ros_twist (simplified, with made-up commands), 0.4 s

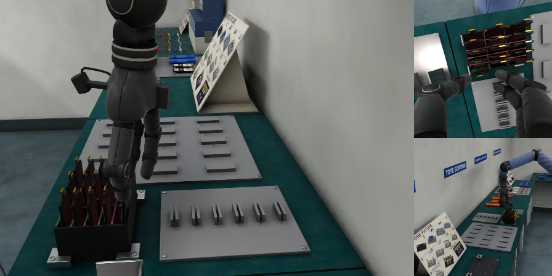R 574 -445 120, -9 7 -99, 41 91 3, 49, tips 0 -37 177, 15 35 178, -15 34 178. Camera 536 -1006 416, 25 89 -39, 96 -27 0

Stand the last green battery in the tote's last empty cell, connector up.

twist: {linear: {x: 0.013, y: 0.075, z: 0.025}, angular: {x: 0.16, y: -0.27, z: 0.00}}
gripper: {position: 0.049}
thumb: {thumb_x: 0.000, thumb_y: 0.000, thumb_z: 0.000}
index: {index_x: 0.000, index_y: 0.000, index_z: 0.000}
middle: {middle_x: 0.000, middle_y: 0.000, middle_z: 0.000}
